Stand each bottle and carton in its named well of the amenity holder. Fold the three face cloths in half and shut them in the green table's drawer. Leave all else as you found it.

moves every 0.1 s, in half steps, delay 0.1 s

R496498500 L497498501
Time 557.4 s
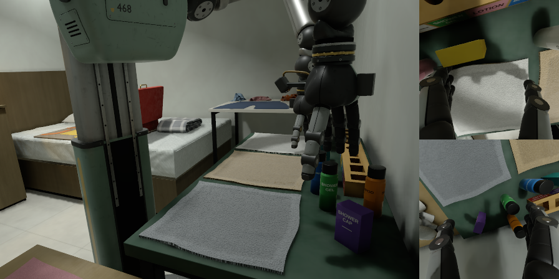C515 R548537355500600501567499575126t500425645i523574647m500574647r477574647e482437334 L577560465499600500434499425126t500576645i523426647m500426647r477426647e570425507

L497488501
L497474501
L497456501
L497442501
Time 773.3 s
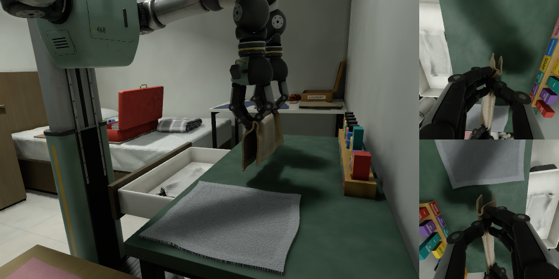C515 R525530405500600501410500544002t500494643i523503644m500514647r477505644e456435389 L543531442499600500590501456001t500506643i523497644m500487648r477494645e509438504

hold
hold
hold
hold
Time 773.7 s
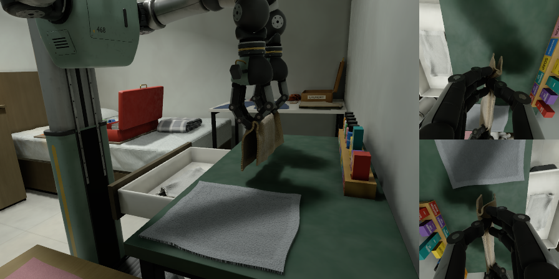C515 R525530405500600501410500544002t500494643i523503644m500514647r477505644e456435389 L543531442499600500590501456001t500506643i523497644m500487648r477494645e509438504

hold
hold
hold
hold
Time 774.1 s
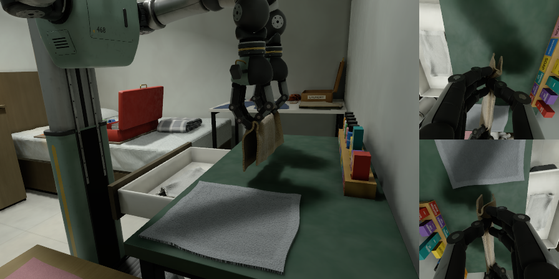C515 R525530405500600501410500544002t500494643i523503644m500514647r477505644e456435389 L543531442499600500590501456001t500506643i523497644m500487648r477494645e509438504

hold
hold
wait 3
R492498507 L492498507
R487498513 L487498513
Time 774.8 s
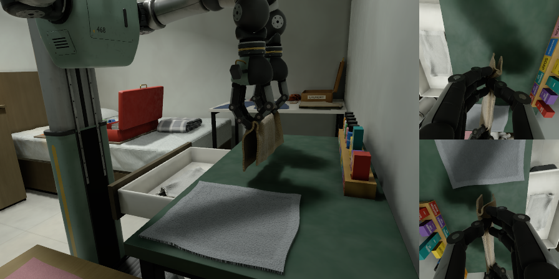C515 R525530405500600501410500544002t500494643i523503644m500514647r477505644e456435389 L543531442499600500590501456001t500506643i523497644m500487648r477494645e509438504

R481498520 L479498521
R475498523 L474498525
R472498524 L474498525
R474498525500498500500 L474498525500498500500i500502500e511490528
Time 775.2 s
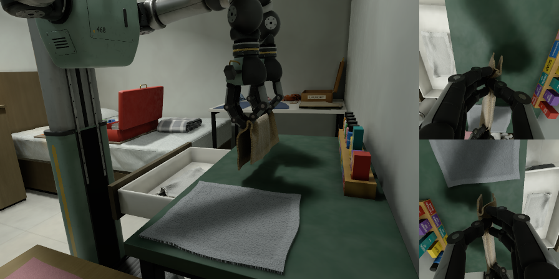C515 R522530408501600501410500544002t500494643i523503644m500514647r477505644e454435387 L540531445499600500590501456001t500506643i523497644m500487648r477494645e512437510

R474500525 L474500525e507480526
R474500525 L473500527r500504499
R475500523e498496499 L472500524
R475498523e499486502 L474498525
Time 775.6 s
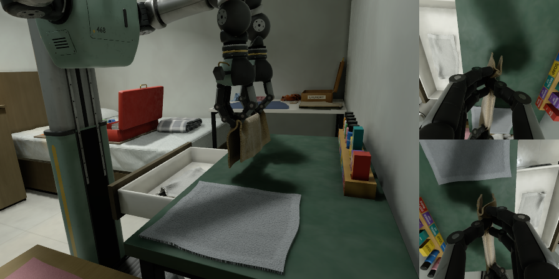C515 R516531413501600501410500543002t500494643i523503644m500514647r477504644e452435384 L534532450499600500590501457001t500506643i523497644m500487648r477494645e514433517

R474498525500498500500e500482504 L474498525r500504498
R473498527e499488502 L474498525500498500500
R474500525e498494499 L473500527
R475498523e500500500 L474500525
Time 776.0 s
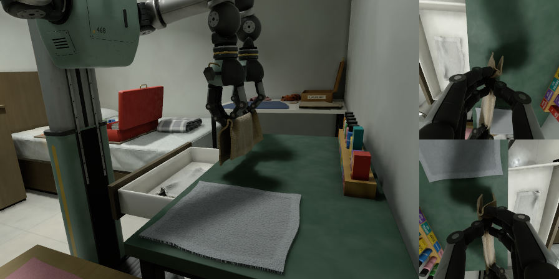C515 R511531419501600501409500543002t500494643i523503644m500514647r477504644e451431384 L529532455499600500590501457001t500506643i523498644m500487648r477495645e516432523

R472500524 L472500524
R472500524500498500500 L473500522
R475500523 L475500523
R475500523 L474500525499498502500
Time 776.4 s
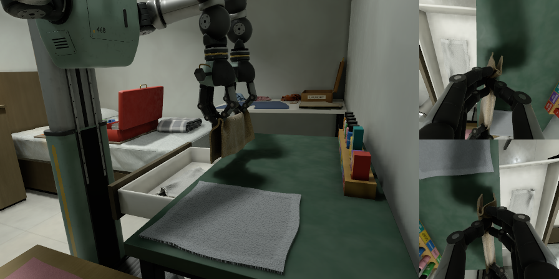C515 R506531424501600501409500542002t500494643i523503644m500514647r477504644e450431383 L523532460499600500591501457001t500506643i523498644m500487648r477495645e517432529

R474500525 L474498525
R473498527502498501500 L473500527
R474498525 L472500524
R475500523 L472500524
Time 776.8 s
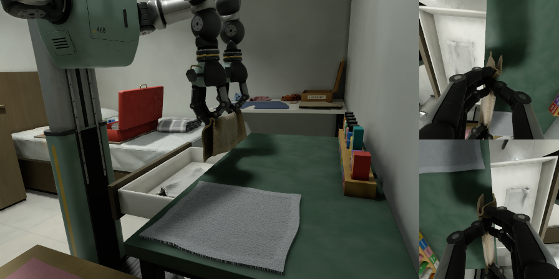C515 R501531429501600501409500541002t500494643i523503644m500514647r477504644e450431382 L518532466499600500591501458001t500506643i523498644m500487648r477495645e518433535

R475500523 L473498522500498500500
R474500525 L475500523
R475506523499498502500 L475506523
R479512521 L476512522
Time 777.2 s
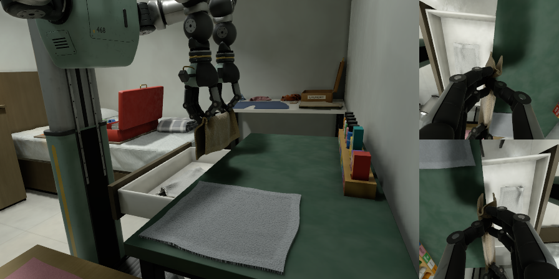C515 R495532434500600501409500541002t500494643i523503644m500514647r477504644e450432382 L513532471499600500591501459001t500506643i523498644m500487648r477495644e519433539

R483522516 L480520517
R488528510 L488526510e501508498
R491530505 L493530505r500503499e501512494
R496530500 L496530503
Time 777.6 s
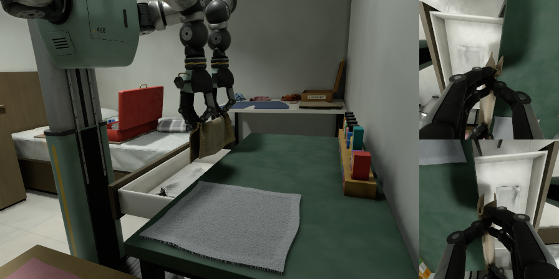C515 R492536437499600501408499540002t500494643i523503644m500514647r477504644e451435383 L509537475499600500591501459001t500506643i523498644m500487648r477496644e519435541

R497534501 L497532501
R497532501 L497534501
R497530501 L497532501
R498532499 L497532501e502532496
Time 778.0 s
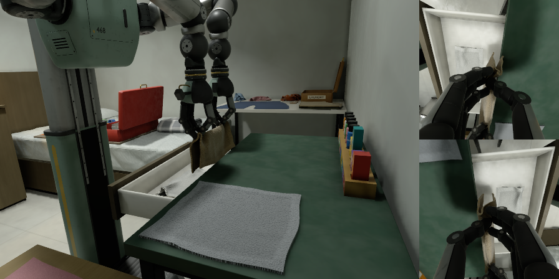C515 R492544438499600501409499540002t500494643i523503644m500514647r477504644e452440384 L509544475498600500591501459001t500506643i523498644m500487648r477496644e519439540

R497532501 L499532502e500532496
R497532501 L499532502e500528496
R498532499499500497500 L497532501
R496532498 L498532499
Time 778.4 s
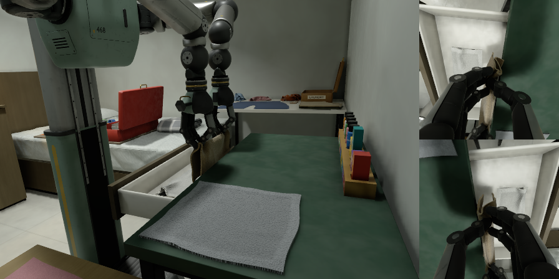C515 R492551438499600501408499540002t500494643i523503644m500514647r477504644e453444385 L509552475498600500591502459001t500506643i523498644m500487648r477496644e520445539

R498530499 L498532499
R498532499 L499530502
R500532500 L499532502
R499532502 L500532500
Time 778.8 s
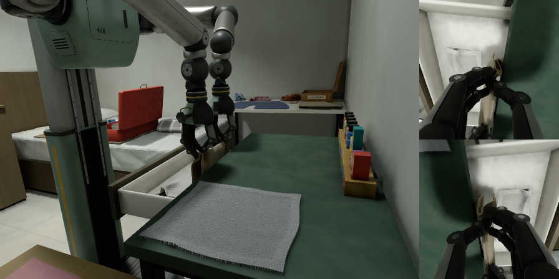C515 R492558437500600501408500540002t500494643i523503644m500514647r477504644e454449386 L509559474498600500591501459001t500506643i523498644m500487648r477496644e519450538

R495532502 L497532501
R492530503 L494530504
R487528505 L488528505
R481524506 L480526508501500498500
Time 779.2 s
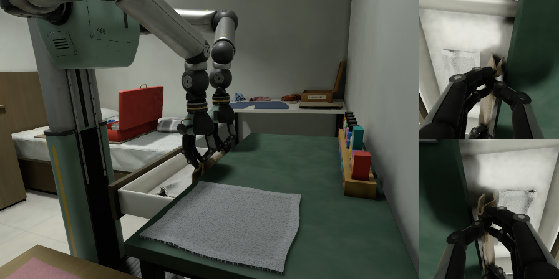C515 R491566438500600501408500540002t500494643i523503644m500514647r477504644e454454387 L509567475498600500591501459001t500506643i523498644m500487648r477496644e519455537

R478524509 L477524511
R475522510 L475522510
R475520510 L477520511
R472518511 L474518512
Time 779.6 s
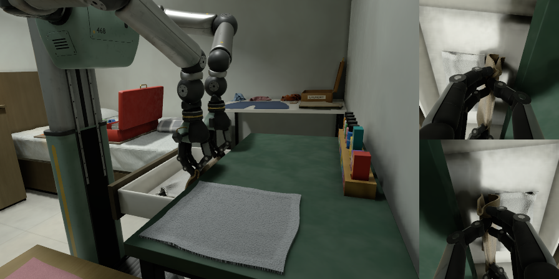C515 R487571440500600501409500540002t500494643i523503644m500514647r477504644e454458387 L504572476499600500591501459001t500506643i523498644m500487648r477496644e518459537

R472516511 L471518513
R472516511 L471516513e497508496
R471516513 L474516512
R471516513 L472516511
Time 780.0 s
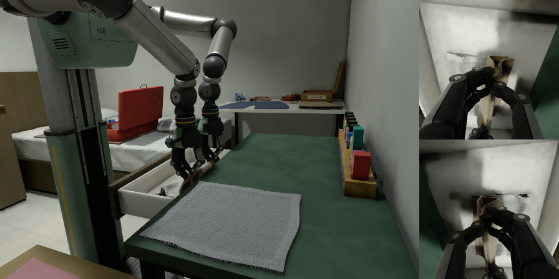C515 R482576442500600501409500540002t500494643i523503644m500514647r477504644e453462387 L499576479499600500591501459001t500506643i523498644m500487648r477496644e518462537

R471516513 L471516513
R471516513 L471516513
R472514511 L471516513
R470514512 L470516512
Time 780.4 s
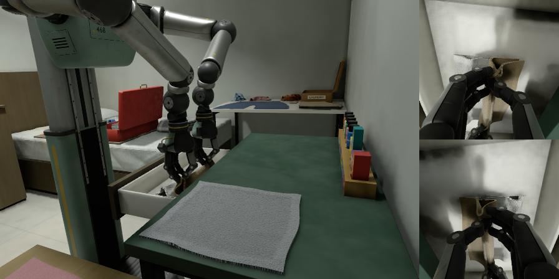C515 R476579445500600501409500540002t500494643i523503644m500514647r477504644e453465388 L493580481499600500591501459001t500505643i523498644m500487648r477496644e517465537

R470514512 L471514513
R471514513 L471514513
R471514513 L471514513
R472514511 L472512511
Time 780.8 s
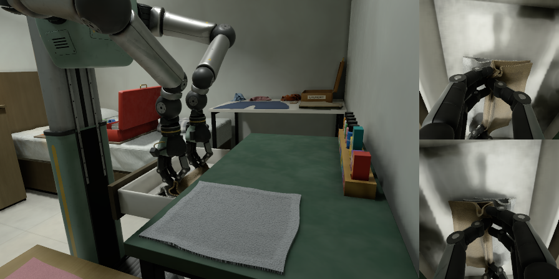C515 R470583447500600501409500540002t500494643i523503644m500514647r477504644e452469388 L487584484499600500591501459001t500506643i523498644m500487648r477496644e516469537

R478510509 L475508510
R483506507 L482506509
R488502505
L497500501
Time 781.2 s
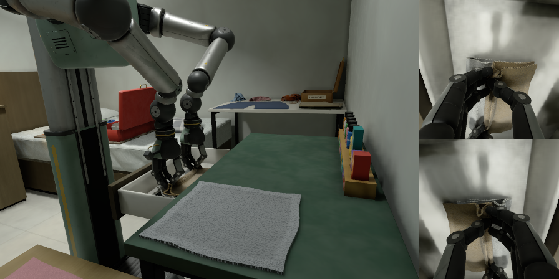C515 R465585449500600501409500541002t500494643i523503644m500514647r477504644e451471389 L482586486499600500591501459001t500506643i523498644m500487648r477496644e516471538

hold
hold
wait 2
R500498500
R501498498 L500498500
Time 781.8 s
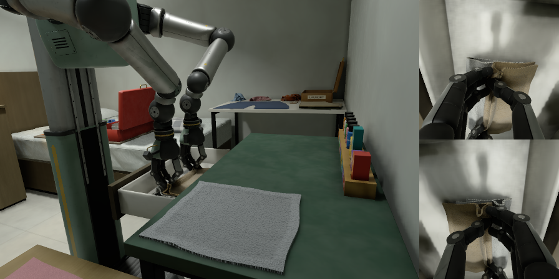C515 R465585449500600501409500540002t500494643i523503644m500514647r477504644e451472389 L482586486499600500591501459001t500505643i523498644m500487648r477496644e516471538

hold
R498500499
hold
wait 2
R495498502t500508496m500489496r500499500 L495500502t500492496i500500499r500502499
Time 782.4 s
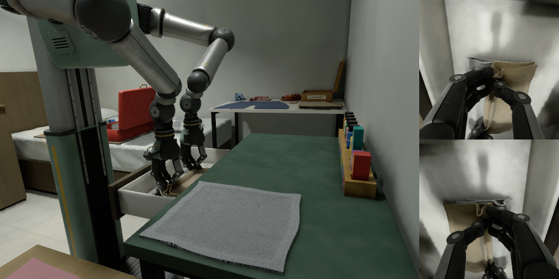C515 R465586449500600501409500540002t500494643i523503644m500514647r477504644e451471389 L482586486499600500591501459001t500505643i523498644m500487648r477496644e516471538

R489498504t500502499i500503502m500492498r500502501 L490500502t500497499i500497501m500508497r500499501
R489498504t500493502i500510503m500499499r500509502 L489498504t500507502i500490502m500501498r500492502
R491500505i500508503m500498499r500507502 L491498505i500492503m500503499r500494502
R491500505t500490502i500509502m500501499r500509502 L491498505t500510502i500491502m500499499r500491502
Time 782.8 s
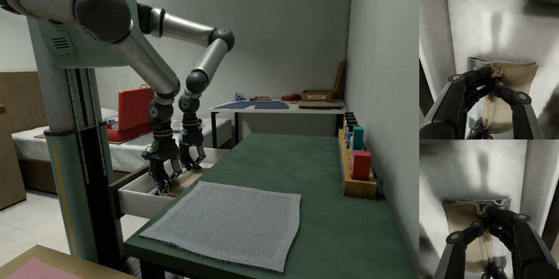C515 R463585449500600501409500540004t500491644i523508646m500513647r477508646e451472389 L481586486499600500591501459002t500508644i523493645m500488647r477492646e515472537

R492498503t500489501i500509501m500506500r500509501 L489498504t500511501i500492501m500494500r500491501
R494498504504500506500i500508500m500507500r500508500 L492500503504500506500t500510501i500492500m500492500r500491500
R494498504506500514500t500495500 L492500503506500514500t500506500m500494500
R492498503507500517500 L492498503505500516500r500497500
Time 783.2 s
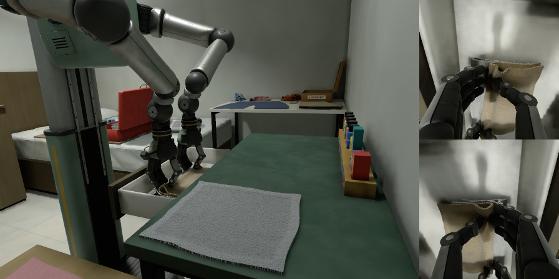C515 R462585450497600502409496540019t500481645i523518647m500518647r477517647e451472388 L479586487496600502591505459018t500519645i523483647m500483647r477483647e515472537

R492498503506500514500i500501500m500501500 L492498503505500516500r500499500
R492498503506500514500 L492498503508500515500
R492498503507500517500e506496505 L492496503508500515500
R492498503507500517500 L492498503505500516500e501496494
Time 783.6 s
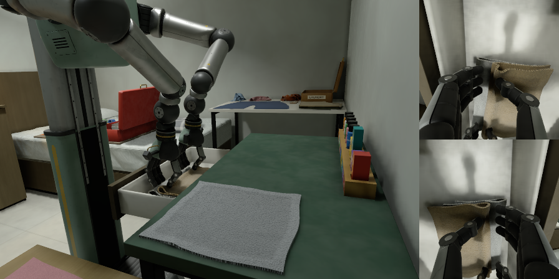C515 R460585451485599507410483540022t500479645i523519647m500519647r477519646e451472388 L477586488484598507590518460021t500521645i523481647m500481647r477481647e515472537

R494496504506500514500t500498500i500502500m500502500r500502500 L494498504505500516500t500502500i500498500m500498500r500498500
R494490504503500508500 L495490502505500509500
R496482503501500503500 L497482501t500502500i500498500
R497474501 L497474501
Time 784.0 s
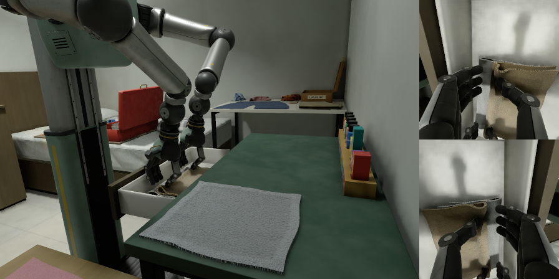C515 R459584452476597511412474539025t500478645i523521647m500520647r477520646e452471389 L476585488475596510588527461024t500522645i523480647m500480647r477480647e515471536

R498468499 L499468502
R500462500498500495500 L500460500498500495500
R503456499496500489500 L501456498495500488500
R505452498494500486500 L504452497492500485500
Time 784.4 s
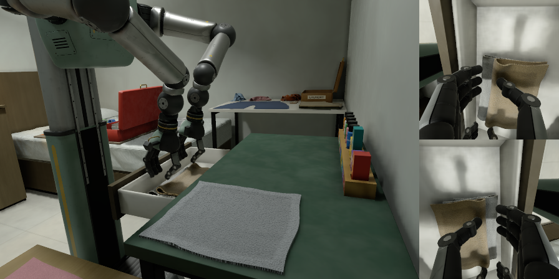C515 R459577451479597510411477539025t500478645i523521647m500521647r477521646e452467387 L477577488478597509589524460025t500523645i523479647m500479647r477479647e517467538

R508450497491500482500 L506450496493500483500
R509452495492500480500 L509450495494500481500
R512454495492500480500 L512452493492500480500
R514460494492500485500 L514460494493500483500
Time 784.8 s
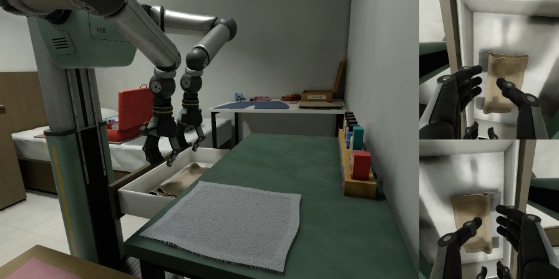C515 R462566450493600504409492540026t500478645i523521647m500521647r477521646e452460385 L479567487491600503591509459025t500523645i523479647m500479647r477479647e518460540

R513466495495500488500 L512468495495500488500
R508480497496500494500 L508482497
L501494498499500497500
hold
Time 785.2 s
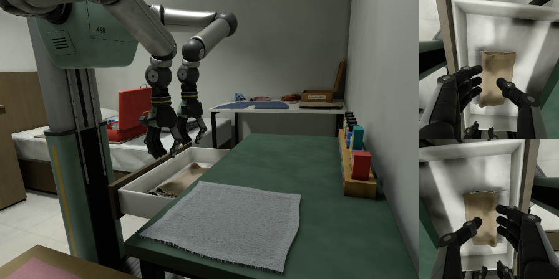C515 R465560449500600501408500540026t500478645i523521647m500521647r477521646e452455384 L482561486498600500591501459026t500523645i523479647m500479647r477479647e519456540

hold
B500499500
B501492500
B503480500
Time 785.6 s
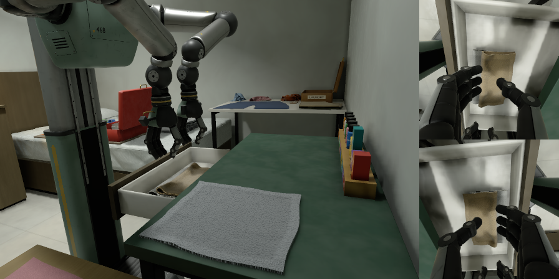C515 R464560449500600501409500540026t500478645i523521647m500521647r477521646e453455385 L482561486499600500591501459026t500523645i523479647m500479647r477479647e519456540

B505467500
B506456499
B507447499
B508442500
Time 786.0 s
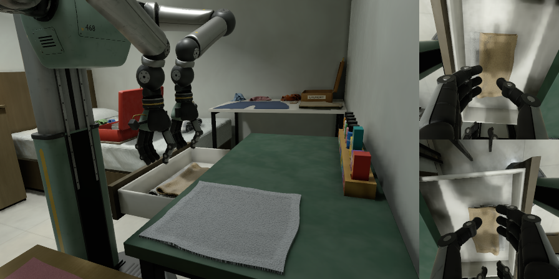C515 R460560433500600500409499541026t500478645i523521647m500521647r477521646e448455371 L477562470499600499591501459026t500523645i523479647m500479647r477479647e515456526

L498498504 B509440500
B508444500
B507450500
B506458500
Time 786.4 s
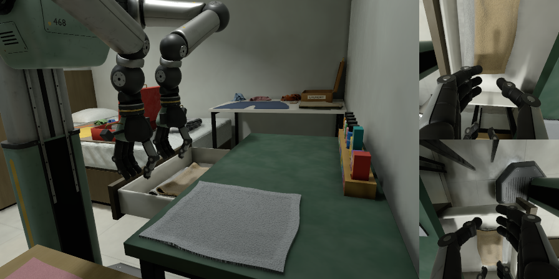C515 R453561408500600501409499540026t500478645i523521647m500521647r477521646e442455347 L470561445499600500591501459026t500523645i523479647m500479647r477479647e508456502

B504470500
B502483499
hold
hold
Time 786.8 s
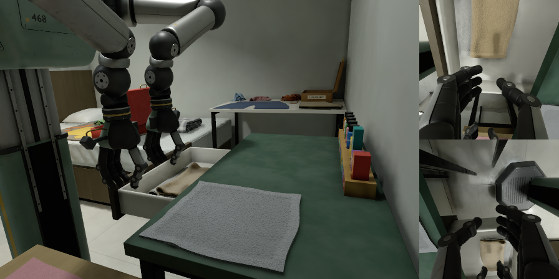C515 R449561396500600501409499541026t500478645i523521647m500521647r477521646e438455333 L466561433499600500591501459026t500523645i523479647m500479647r477479647e504456489

hold
hold
hold
hold
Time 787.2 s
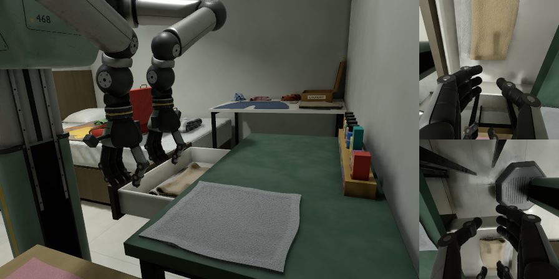C515 R450560398500600501409499541026t500478645i523521647m500521647r477521646e438455333 L467561435499600500591501459026t500523645i523479647m500479647r477479647e504456489

hold
hold
hold
R507494490t500497500i500503500m500503500r500503500 L507494490t500503500i500497500m500497500r500497500
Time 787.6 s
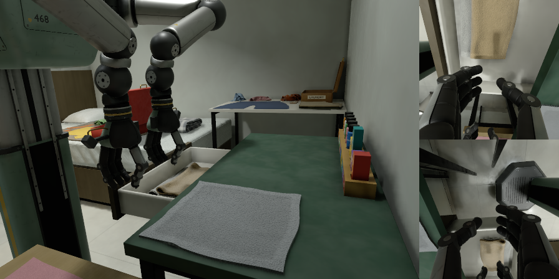C515 R449560398500600501409499541026t500478645i523521647m500521647r477521646e437455333 L467561434499600500591501459026t500523645i523479647m500479647r477479647e504456488

R518488478t500493500i500506500m500506500r500506500 L518486478t500506500i500493500m500493500r500493500
R528484465i500507500m500507500r500507500 L528480465t500507500
R536480455i500505500m500505500r500505500 L535476457t500505500
R538478450 L538474454
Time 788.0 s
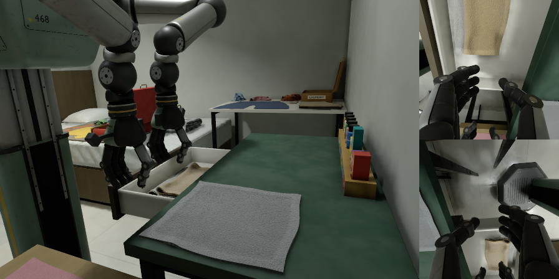C515 R455558392500600501409499541036t500472645i523527647m500527647r477526647e435453330 L472558429499600500591501459036t500528645i523473647m500473647r477473647e504454487

R537480452 L538476454
R539482452t500496500i500504500m500504500r500504500 L539480452t500504500i500496500m500496500r500496500
R542484451t500493500i500506500m500506500r500506500 L540482451t500506500i500494500m500494500r500494500
R541488449t500494500 L540488451
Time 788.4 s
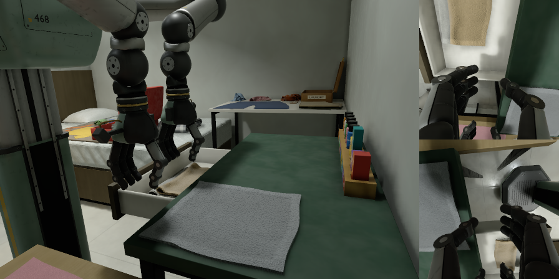C515 R464554381500600501409499541042t500470645i523530647m500530647r477529647e431448325 L481554418499600500591501459042t500531645i523471647m500471647r477471647e504450481

R542490447e491484491 L543490450
R543492450 L542492451i500498500e492488458
R540494451 L542492451r500499500e490490457
R541494449 L542494451t500501500
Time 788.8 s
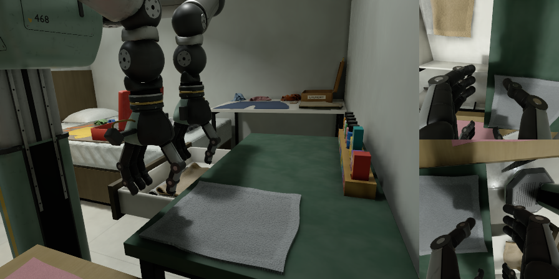C515 R474552369500600501409499540051t500465645i523534647m500534647r477534647e428445323 L490552407499600500591501459050t500535645i523467647m500467647r477467647e502448473

R540494451 L539496452
R544494452 L542496451
R545498453 L544498455
R546504456 L548502457
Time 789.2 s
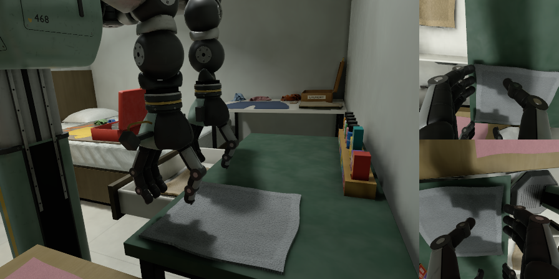C515 R484551358500600501409499540051t500465645i523534647m500534647r477534647e428444323 L500551395499600500591501459050t500535645i523466647m500467647r477466647e500448464

R547506459 L547506459
R549508460 L548510461
R548510461 L549510464
R539508470 L538508472
